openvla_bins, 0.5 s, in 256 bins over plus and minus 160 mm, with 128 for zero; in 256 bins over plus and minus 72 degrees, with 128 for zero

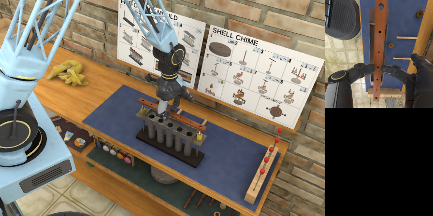R 33 17 1219, 4 72 69, 54 -60 59, 14, tips 0 -22 159, 30 94 176, 0 16 161, -30 106 172. Camera 1078, 1 -72 -70

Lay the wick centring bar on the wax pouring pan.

129 131 129 129 127 127 0 128 128 128 128 128 128 128 128 128 128 128 128
